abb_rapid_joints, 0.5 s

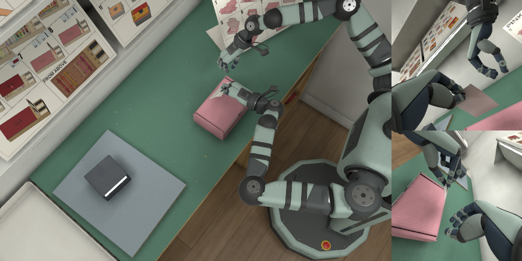R joints 123 27 49 76 29 -31 -74, 614 -121 972, 1 0 -100, 61 80 1, 12, tips 13 23 105, 17 49 106, 4 46 105, -10 51 102. L joints 84 24 91 111 16 80 -65, 586 -26 990, 69 -19 -70, -72 -5 -69, 0, tips 11 -33 103, 19 -40 105, 5 -43 105, -9 -36 46. Torso joints 661. Base. Camera 358 595 2119, 21 -34 -92, -90 -43 -4
T_ROB_R: MoveAbsJ [123.3,26.6,49.2,76.3,28.9,-31.2,-73.8], vmax, fine, tool0;
T_ROB_R: g_MoveTo 12.0;
T_ROB_R: Set_thumb [12.9,23.2,104.7];
T_ROB_R: Set_index [17.3,49.3,105.7];
T_ROB_R: Set_middle [3.8,46.4,105.2];
T_ROB_R: Set_ring [-10.4,50.6,102.4];
T_ROB_L: MoveAbsJ [84.3,23.7,91.1,110.8,16.2,79.6,-65.4], vmax, fine, tool0;
T_ROB_L: g_MoveTo 0.0;
T_ROB_L: Set_thumb [11.1,-33.1,103.4];
T_ROB_L: Set_index [18.7,-39.8,104.8];
T_ROB_L: Set_middle [5.0,-42.8,104.8];
T_ROB_L: Set_ring [-8.8,-36.4,46.4];
Set_torso [660.6];
Set_base [0.0,0.0,0.0];

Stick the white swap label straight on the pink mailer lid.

T_ROB_R: MoveAbsJ [123.3,26.4,49.2,76.1,28.9,-31.2,-73.7], vmax, fine, tool0;
T_ROB_R: g_MoveTo 0.0;
T_ROB_R: Set_thumb [13.0,34.6,104.8];
T_ROB_R: Set_index [17.3,41.4,105.8];
T_ROB_R: Set_middle [3.8,41.5,105.4];
T_ROB_R: Set_ring [-10.4,41.7,102.5];
T_ROB_L: MoveAbsJ [84.2,23.7,91.1,111.1,16.3,79.9,-65.4], vmax, fine, tool0;
T_ROB_L: Set_thumb [15.6,-46.1,98.4];
T_ROB_L: Set_index [16.8,-31.8,100.8];
T_ROB_L: Set_middle [4.3,-36.2,101.4];
T_ROB_L: Set_ring [-8.8,-36.4,46.3];
Set_base [0.1,0.1,0.0];
